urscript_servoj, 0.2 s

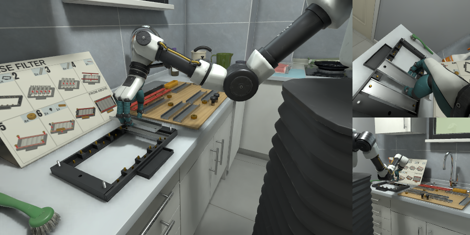R joints 39 3 79 37 -99 -57, 570 -151 85, 0 0 -100, 38 93 0, 33, tips 15 22 124, 24 70 125, 6 70 125, -10 42 56, -22 42 51. Torso joints 356. Base. Camera 341 399 359, 14 -89 -43, -99 -15 -2
servoj([0.6837, 0.0448, 1.3867, 0.6402, -1.7343, -1.0016])
rq_move(167)
set_thumb([0.015, 0.022, 0.124])
set_index([0.024, 0.070, 0.125])
set_middle([0.006, 0.070, 0.125])
set_ring([-0.010, 0.042, 0.056])
set_little([-0.022, 0.042, 0.051])
set_torso([0.356])
set_base([0.000, 0.000, 0.0000])

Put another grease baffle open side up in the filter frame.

servoj([0.7056, 0.0210, 1.3531, 0.6293, -1.7430, -1.0331])
rq_move(206)
set_thumb([0.016, 0.039, 0.120])
set_index([0.023, 0.062, 0.123])
set_middle([0.005, 0.061, 0.122])
set_little([-0.021, 0.041, 0.052])
set_base([0.000, 0.000, 0.0003])
